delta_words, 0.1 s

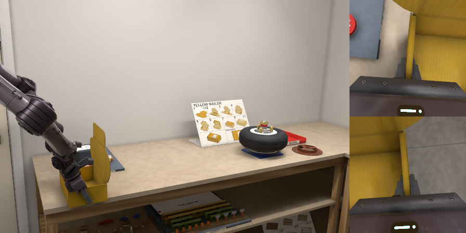R -347 642 1293, 40 90 19, 44 0 -90, 9. L -451 642 1502, 39 90 20, 44 0 -90, 9. Base. Camera 664, 0 22 98, 100 -1 0

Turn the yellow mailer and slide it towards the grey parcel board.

R right 1 down 1 near 1 tipaway 0 open 21 L right 1 down 1 near 1 tipaway 0 open 17 B500500500
